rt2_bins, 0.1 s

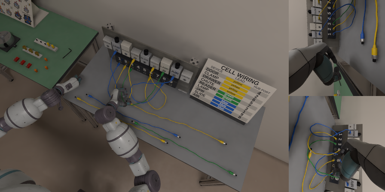R 776 57 164, 61 -51 -61, 67 74 4, 6, tips 24 39 133, 27 77 136, 9 55 92. L 725 478 118, 49 62 -62, -82 57 -8, 6, tips 25 -39 133, 27 -77 136, 9 -55 93. Base. Camera 365 -266 1279, 37 20 -91, 46 -89 0

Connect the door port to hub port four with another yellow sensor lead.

0 120 112 123 129 128 114 242 128 128 128 128 128 128 128 128 128 124 125 126 127 128 136 241 128 128 128 128 128 128 128 128 128 128 128 128
